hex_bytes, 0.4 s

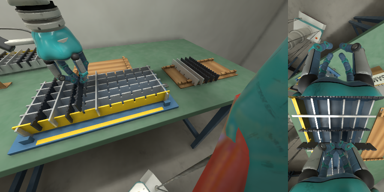R -183 168 241, -2 100 7, 43 -6 90, 3, tips 0 -7 122, 7 0 122, 0 9 122, -9 0 122. L -478 102 -121, 0 100 0, -89 0 -45, 27, tips 0 21 123, 20 0 123, 0 -20 123, -20 0 123. Base. Head -44 44. Camera 267, 0 69 72, 100 0 0

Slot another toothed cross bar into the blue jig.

8097FD8308187EF7FEFFF800800800800800800800800800800800800800800800800800800C82800800800800800800800800800800800800800800800800800
